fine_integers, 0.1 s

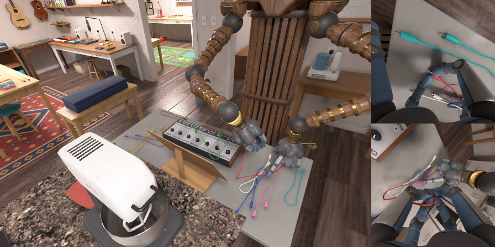R 623 164 221, -44 37 -82, 2 91 41, 3, tips 0 -11 177, 15 0 178, -2 11 178, -9 0 178. L 463 290 4, 0 0 -100, 34 94 0, 6, tips 0 12 164, 146 0 158, 0 -14 165, -146 0 157. Base. Camera 1343 325 879, -62 -51 -59, -58 81 -9
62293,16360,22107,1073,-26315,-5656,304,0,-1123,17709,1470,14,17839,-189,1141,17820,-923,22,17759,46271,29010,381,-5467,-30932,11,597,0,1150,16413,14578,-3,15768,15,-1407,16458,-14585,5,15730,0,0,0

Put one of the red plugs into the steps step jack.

62302,16350,22105,1073,-26315,-5658,0,-100,2077,15209,-3530,-86,13039,1211,-3559,13320,3277,122,14059,46269,29007,315,-5464,-30928,12,0,0,550,16013,13878,-3,16368,15,-507,15858,-13985,5,16230,-6,1,-1
